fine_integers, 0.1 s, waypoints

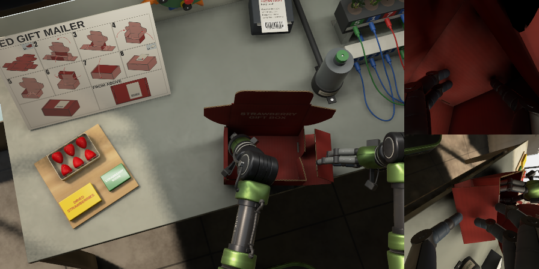R 455 -211 864, 28 67 -69, 20 66 72, 38, tips 0 -25 144, 12 50 147, -12 11 141. L 542 -17 821, 10 -29 -95, 90 43 -4, 70, tips 0 43 145, 12 -47 146, -12 -42 147. Base. Camera 231 211 2168, 29 -8 -95, -27 -96 0
45531,-21092,86381,4403,26898,11398,3818,0,-2482,14350,1151,4984,14698,-1152,1106,14140,54209,-1743,82095,15327,24446,-2859,7036,0,4301,14482,1151,-4671,14572,-1152,-4220,14671,0,0,0

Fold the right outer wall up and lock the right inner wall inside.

45606,-21000,86854,4253,25190,14218,2221,0,-567,13729,1152,2092,14353,-1151,1118,14135,53876,-1596,80799,15245,24656,-3098,6917,0,4321,14565,1151,-4438,14626,-1152,-4259,14672,-7,-28,-10
